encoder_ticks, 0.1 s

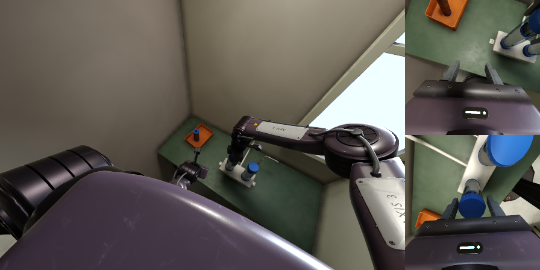R joints 84 -5 -127 66 -54 8 -127, 480 25 162, 0 0 -100, -92 -39 0, 67. L joints -30 22 -31 123 36 -58 7, 349 165 174, 49 4 -87, 9 -100 1, 61. Torso joints 930. Base. Camera 119 34 850, 51 25 -82, 45 -89 0
3009,1994,602,2802,1433,2144,600,67,1703,2299,1697,3448,2459,1389,2129,61,930,0,0,2048

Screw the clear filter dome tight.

3010,1996,604,2806,1432,2142,606,27,1703,2300,1696,3448,2460,1389,2128,61,930,0,0,2048
